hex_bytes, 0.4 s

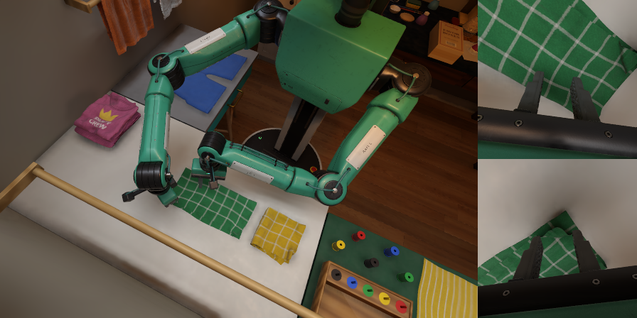R -171 822 305, 4 99 10, -63 -5 78, 39. L -40 817 349, -8 98 -16, -100 -8 3, 35. Base. Camera 1664, 8 87 49, 100 -9 0

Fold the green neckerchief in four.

7BC7EB8508027F5590A586AD9928587E081BA2EAE7800800800
